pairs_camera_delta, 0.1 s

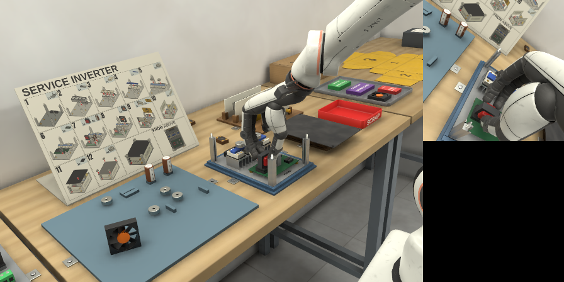R 129 29 993, 6 90 42, -68 -28 68, 21, tips 21 45 176, 35 86 178, 8 87 177, -14 61 79, -31 60 72. Base. Camera 512, -7 -90 -42

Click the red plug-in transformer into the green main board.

position x=+2 y=+15 z=+4 rotation rx=-0.3 ry=+0.0 rz=-0.2 grip=-15 thumb thumb_x=+5 thumb_y=+40 thumb_z=-16 index index_x=-4 index_y=-20 index_z=-8 middle middle_x=-1 middle_y=-18 middle_z=-8 ring ring_x=+0 ring_y=+0 ring_z=-1 little little_x=+1 little_y=+0 little_z=+0 | base forward=+0 left=+0 turn_left=+0.0
